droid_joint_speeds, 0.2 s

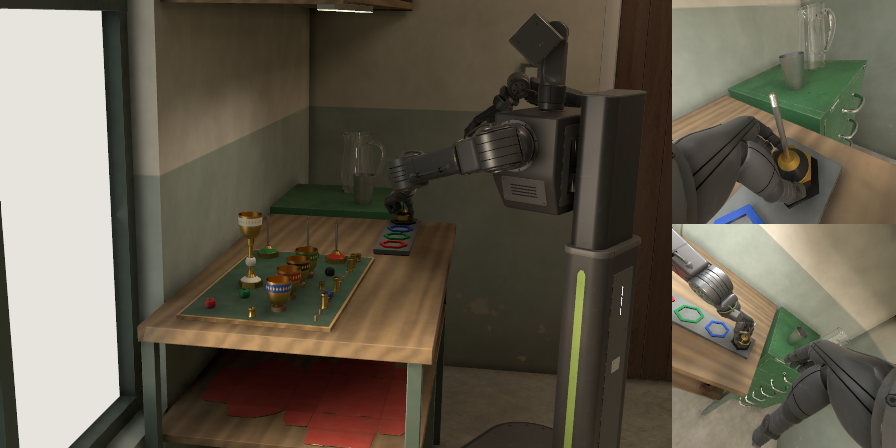R joints 140 88 -121 123 -91 71 -159, 441 -341 1029, 0 0 -100, 97 26 0, 81, tips 13 -10 103, 18 89 104, 3 90 105, -11 90 102, -24 88 86. L joints 72 -5 -90 57 43 -44 88, 614 -181 805, 0 -48 -88, -100 0 0, 31, tips 12 -9 105, 12 -68 105, 5 -38 53, -9 -36 47, -18 -35 43. Torso joints 646. Base. Camera -925 1950 1394, 63 -74 -23, -76 -65 1

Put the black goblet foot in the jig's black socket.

[0.00, 0.00, 0.00, 0.00, 0.00, 0.00, 0.00, 0.00, 0.000, 0.000, 0.000, 0.000, 0.000, 0.000, 0.000, 0.000, 0.000, 0.000, 0.000, 0.000, 0.000, 0.000, 0.000, -0.05, -0.02, 0.00, -0.02, -0.10, 0.03, 0.08, 0.81, 0.000, 0.000, 0.000, 0.000, 0.000, 0.000, 0.000, 0.000, 0.000, 0.000, 0.000, 0.000, 0.000, 0.000, 0.000, 0.000, 0.000, 0.000, 0.00]
